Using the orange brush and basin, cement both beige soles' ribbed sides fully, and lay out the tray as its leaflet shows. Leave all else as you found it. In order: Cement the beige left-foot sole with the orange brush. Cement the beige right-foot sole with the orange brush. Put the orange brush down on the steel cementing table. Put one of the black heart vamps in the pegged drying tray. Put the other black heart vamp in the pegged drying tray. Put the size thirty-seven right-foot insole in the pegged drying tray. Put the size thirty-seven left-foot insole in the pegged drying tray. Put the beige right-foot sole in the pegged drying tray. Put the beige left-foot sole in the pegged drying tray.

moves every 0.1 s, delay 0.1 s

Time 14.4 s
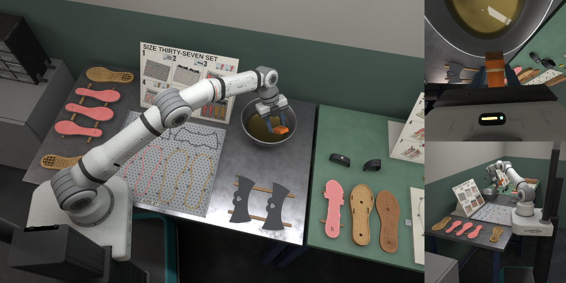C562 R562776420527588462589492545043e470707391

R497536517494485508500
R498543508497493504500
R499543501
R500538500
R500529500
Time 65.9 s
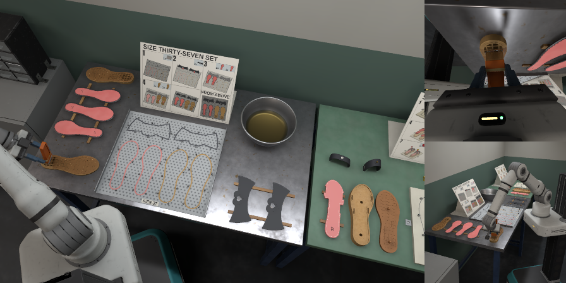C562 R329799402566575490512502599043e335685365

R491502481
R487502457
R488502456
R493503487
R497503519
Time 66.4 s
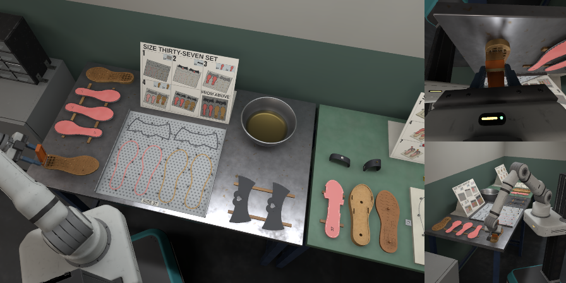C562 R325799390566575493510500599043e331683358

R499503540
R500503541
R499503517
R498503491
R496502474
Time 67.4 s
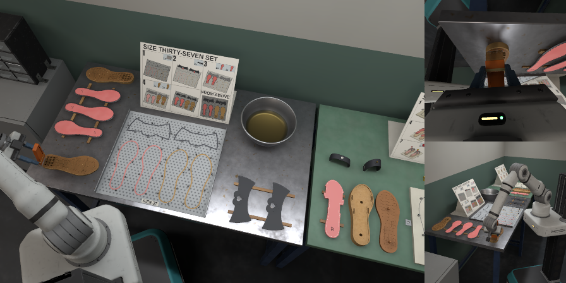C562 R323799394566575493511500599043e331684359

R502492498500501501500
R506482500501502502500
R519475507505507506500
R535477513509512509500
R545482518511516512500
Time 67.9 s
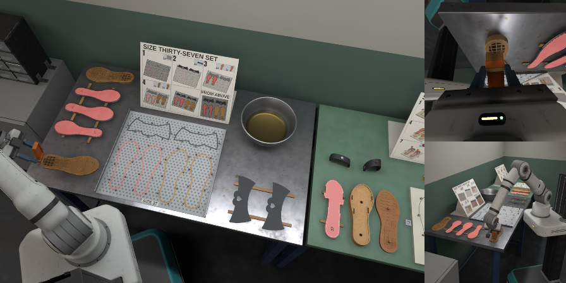C562 R328792395561579492518496598043e340674358

R548486518511518512500
R548488518511519513500
R548488518511519513500
R548488519509520513500
R548487519508520512500
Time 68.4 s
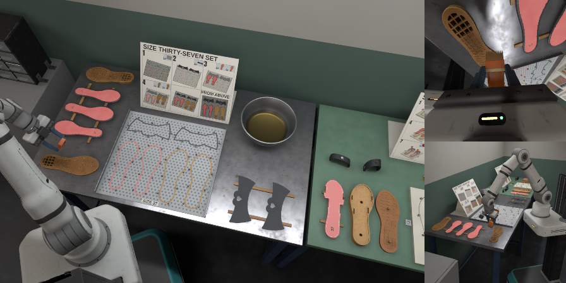C562 R353785405538592492550486585043e365660358

R548487519507521512500
R548487518506521512500
R547488518505521513500
R545489518504520512500
R537490514503516509500
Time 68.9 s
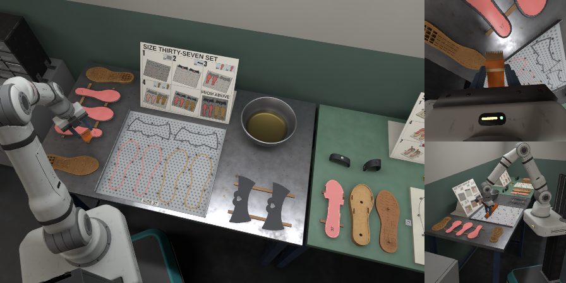C562 R379778416511599493582495557043e385654356

R526492510502511506500
R513496505501506503500
hold
hold
hold
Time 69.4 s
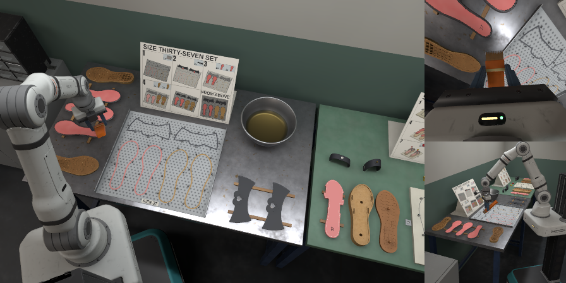C562 R386776418504600494588499547043e390653355

R511500498500504499500
R523501496500508498500
R538501493500514496500
R548502490500518494500
R554502489501520493500
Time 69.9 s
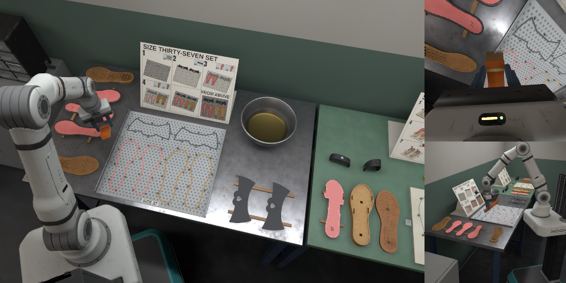C562 R397777417507600493594496534043e395653355

R555502489501520493500
R555502489502520493500
R556502489502520493500
R556502489502521493500
R556502489502521492500
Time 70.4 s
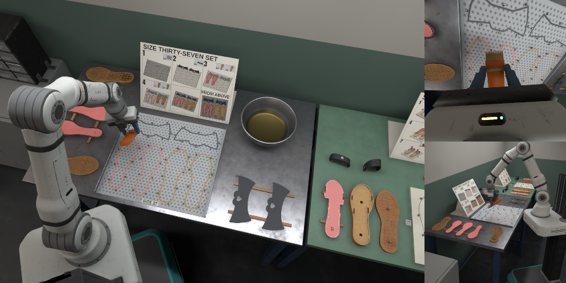C562 R426778411515599492599485499043e405653353

R555502489503520492500
R555502489504520492500
R556502489504520492500
R556502490504520492500
R556502490504520493500
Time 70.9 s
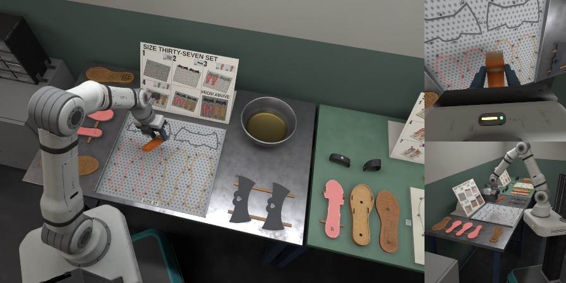C562 R457779405525596490588473460043e416655353

R556502490505520493500
R556502489506520492500
R555502490506519492500
R555502490506519492500
R556502490506519492500
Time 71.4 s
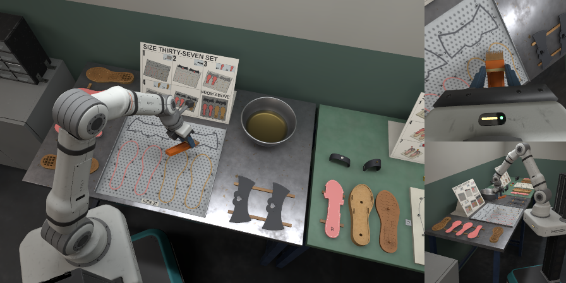C562 R483780400532594489567469433043e428659353

R556502490506520492500
R556502490507519492500
R556502490508519492500
R556502490508519492500
R556502490508519491500
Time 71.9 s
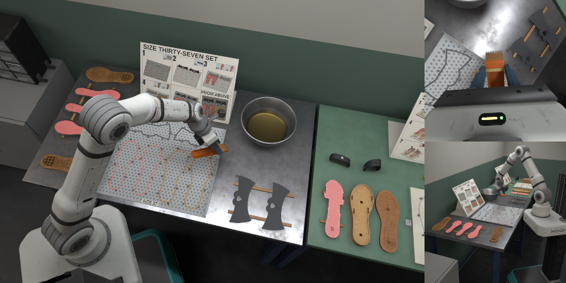C562 R511782395540591488536472411043e441666353

R556502490508518491500
R556502490509518492500
R556501490509518492500
R556501490509518492500
R556502490510518491500
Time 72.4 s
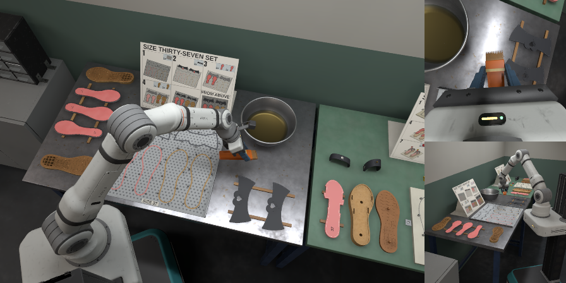C562 R542783389549586487499485401043e455676352

R555503491510517491500
R551505492509515492500
R536511494507511494500
R519516497
R506512500
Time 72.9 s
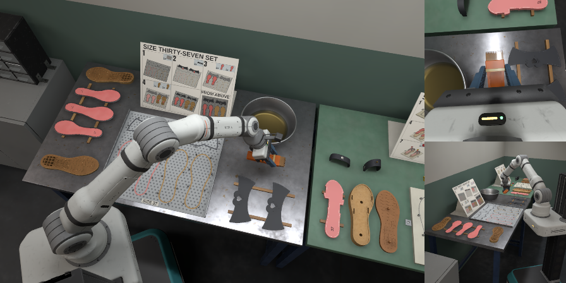C562 R563786385555583486476500403043e466687352

hold
R499500501500501500500
hold
R500500501500500500500
R500502500
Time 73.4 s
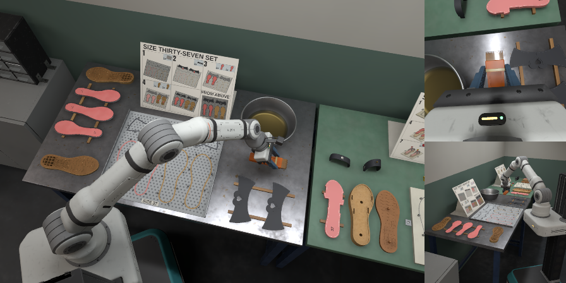C562 R564788386555582486475500403043e466688352

R500509500
R500519501
R500530502
R500536502
R500537500
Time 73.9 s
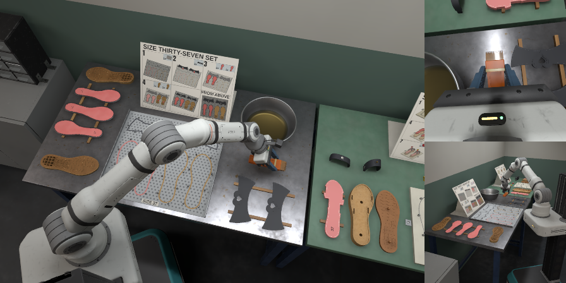C562 R564799386555582486475500403043e469695355

R500533500
R499524500
R499516500
R499508500
hold
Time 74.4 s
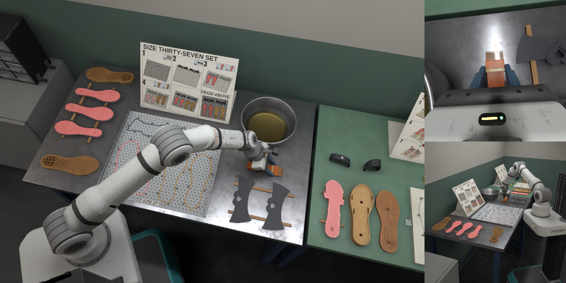C562 R564811386555582486475500403043e472702356

hold
R500501500500500500514
hold
hold
hold
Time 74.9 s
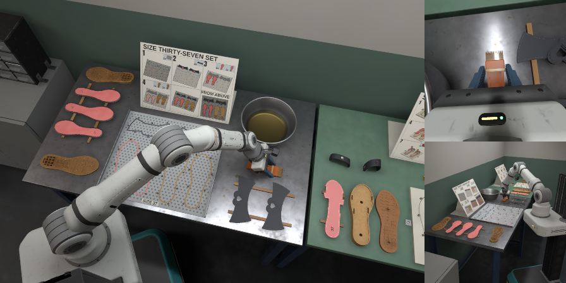C562 R564811386555582486475500403055e472702356

hold
R500500500
hold
hold
hold
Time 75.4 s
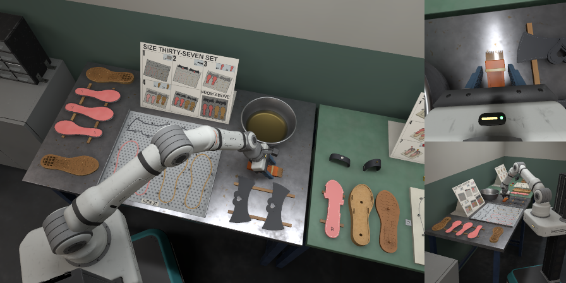C562 R564811386555582486475500403057e472702356

R500489500
R500478499500499501526
R500469494497494504500
R500470487494488508500
R500479482491482511500
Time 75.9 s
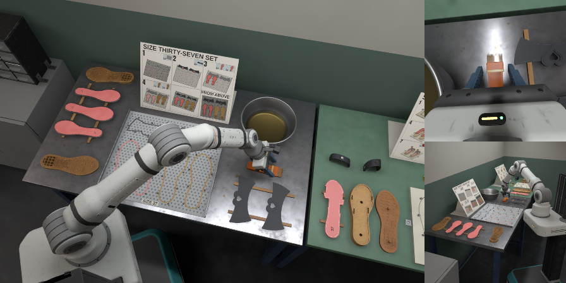C562 R564801384552584487484495401069e470695353

R500490479490478512500
R499498478490476513500
R500499478491475514500
R499499478492475514500
R499499478493474513500
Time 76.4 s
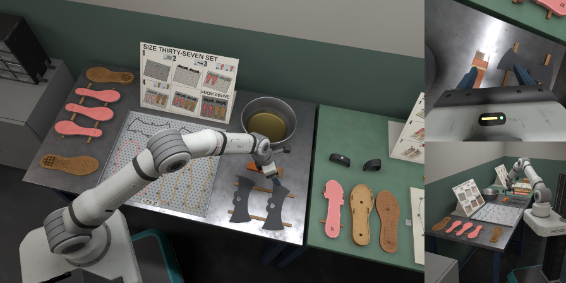C562 R563798374538592491523481404083e473691344

R499499478494474512500
R499498478494474512500
R499499478495474512500
R498499477496473512500
R498498478498473512500
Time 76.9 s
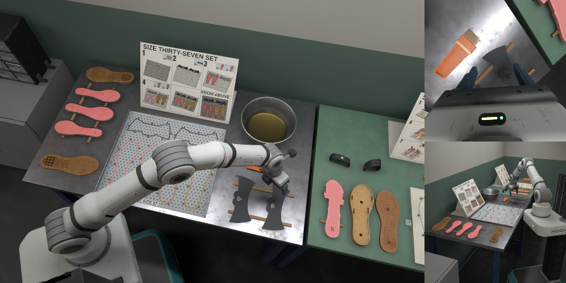C562 R563797362519598496570484431083e477692337

R499498478499473512500
R499500478500473511500
R499503479500474510500
R499509485500481508500
R499514492500489505500
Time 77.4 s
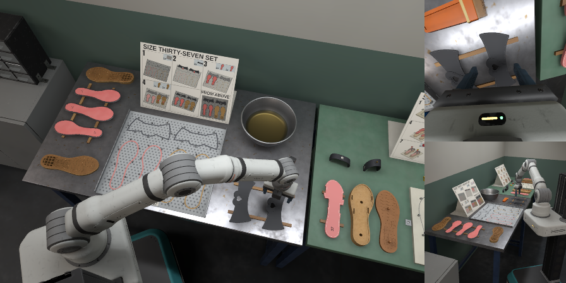C562 R562798352502600500595498468083e481697330

R499512497
R500504499
hold
hold
R502506502
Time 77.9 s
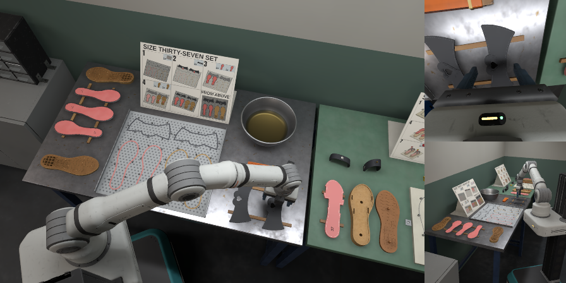C562 R562801351500600500596500472083e483700330

R502512504
R502517504
R502518503
R501516501
R500513501
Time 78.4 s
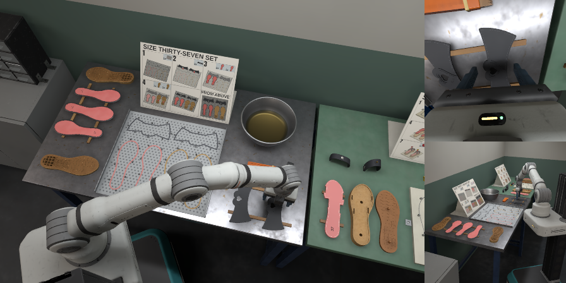C562 R563808352500600500596500472083e485705331

R500507500
hold
hold
R500500500
R500500500500500500465
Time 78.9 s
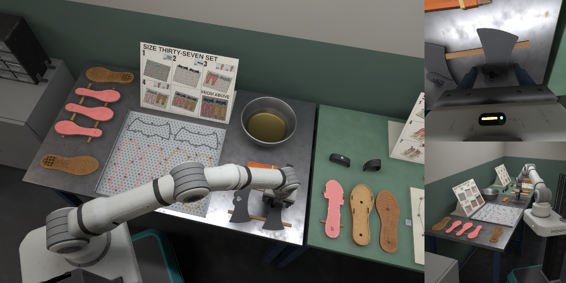C562 R563811352500600500596500471083e485706331

hold
hold
hold
hold
hold
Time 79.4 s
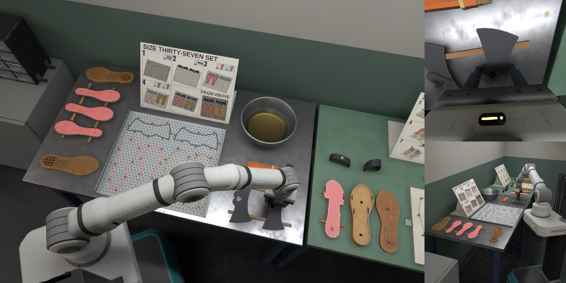C562 R563811352500600500596500472062e485706331

hold
hold
R500489500
R498478502500499500500
R490470509501494500500
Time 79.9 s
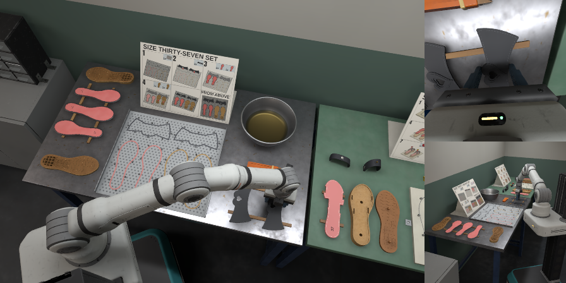C562 R563808352500600500596500472062e484704331

R479471518500488500500
R468480528500483500500
R461492534500479500500
R457500536500477501500
R457500536500476501500
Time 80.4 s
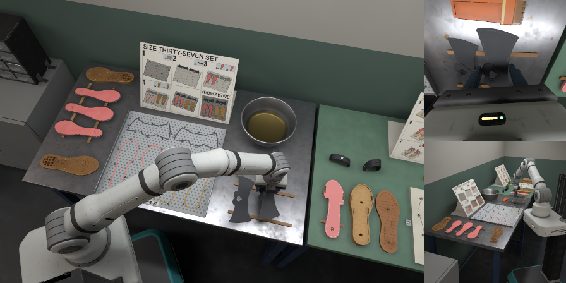C562 R547799366500600500600500502062e474689338

R457499537500476500500
R457500537500477500500
R457500537500477501500
R458500536500477501500
R458500536500476500500
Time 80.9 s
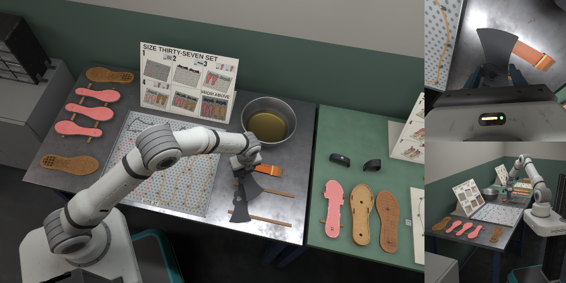C562 R525799385500600500590500543062e463681348

R457500537500476500500
R457500537500477500500
R458500537500477501500
R458500536500477501500
R458500536500476501500
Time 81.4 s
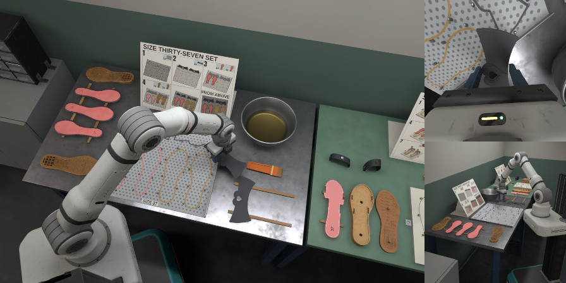C562 R503799403500600499565500576062e452677358

R457500536501476500500
R458500537501477500500
R459502536500478500500
R462506533500479501500
R474513522500485501500
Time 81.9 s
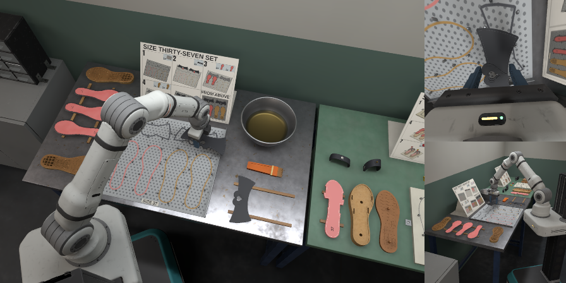C562 R481801422501600500530500596062e441677368

R487517510500493500500
R497514502
hold
R500500500501500500500
R500499500
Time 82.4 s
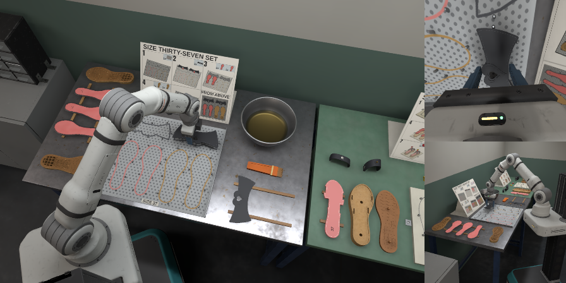C562 R478806424501600500523500597062e440680372

hold
R501501500
R501506501
R501511503
R501514503
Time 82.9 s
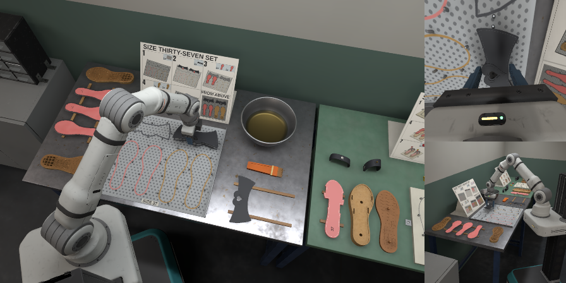C562 R478807425500600500523500597062e441682372

R501514501
R500510500
R500506500
hold
hold
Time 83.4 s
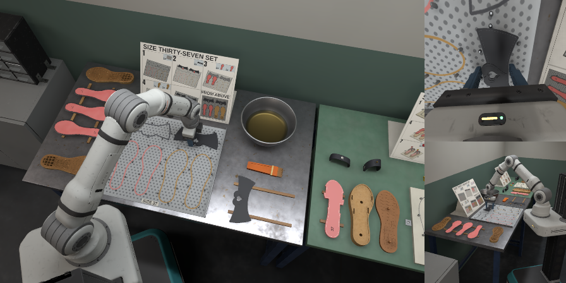C562 R478812425500600500523500597062e442685374

R500501499500500500511
hold
hold
hold
hold
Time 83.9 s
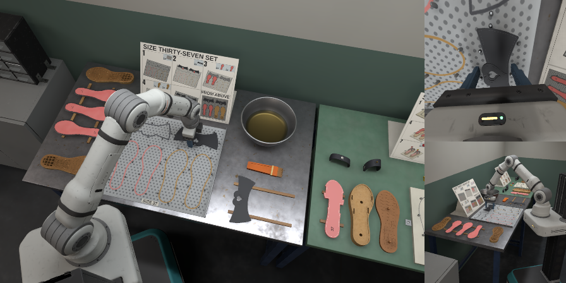C562 R478812425500600500523500597073e442684374

hold
R500491500
R501480499500501500510
R506469493500505500500
R512468484500511500500
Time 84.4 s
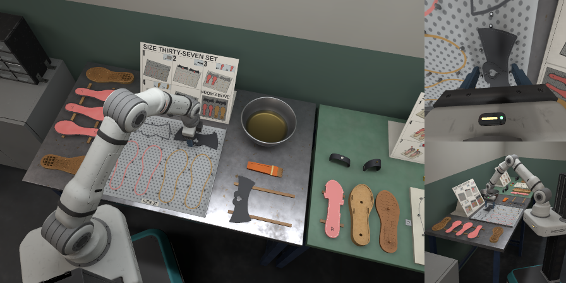C562 R479807425500600500524500597073e441680371

R521477472500519500500
R528489462500525500500
R532497457500528500500
R533498457500528500500
R532497457500528500500
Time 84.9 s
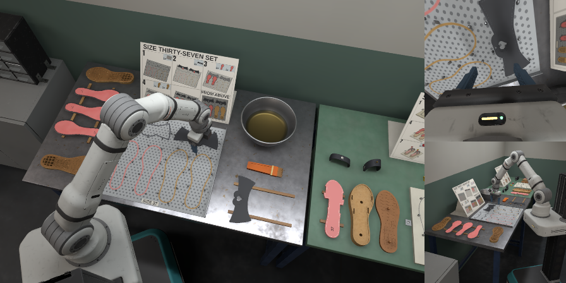C562 R493799406500600501563499577083e447674359

R531497457499528500500
R532498457499529500500
R532498457500529500500
R532498457500528500500
R532497457500528500500
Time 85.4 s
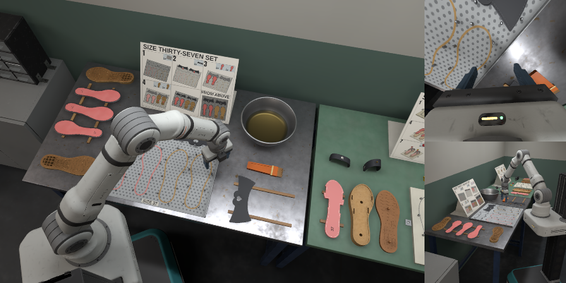C562 R510798384500600500593500537083e455673347

R532498458500528500500
R532498458499528500500
R531499458499528500500
R529501461499526499500
R520509473500518499500
